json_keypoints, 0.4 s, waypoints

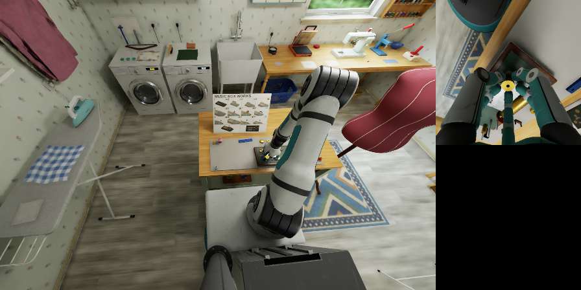R 430 -187 73, 0 0 -100, 95 -31 0, 29, tips 0 -22 147, 22 -7 147, 14 18 147, -13 19 147, -22 -7 146. Base. Camera 3 194 941, 53 -5 -84, -9 -100 1
{"arm": {"points": [429.5, -186.4, 192.5, 406.7, -179.1, 72.4, 453.4, -194.4, 72.7], "thumb": [0.0, -22.1, 146.6], "index": [21.8, -7.1, 147.2], "middle": [13.5, 18.0, 146.7], "ring": [-13.3, 18.9, 147.1], "little": [-21.8, -6.9, 146.3]}, "base": [0.0, 0.0, 0.000]}

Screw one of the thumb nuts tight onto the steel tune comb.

{"arm": {"points": [430.3, -186.4, 192.3, 409.4, -199.5, 72.4, 451.7, -174.0, 72.3], "thumb": [0.0, -21.4, 146.2], "index": [21.2, -7.6, 147.2], "middle": [13.4, 17.8, 146.7], "ring": [-13.1, 18.8, 147.1], "little": [-21.9, -6.9, 146.2]}, "base": [0.0, 0.2, 0.000]}
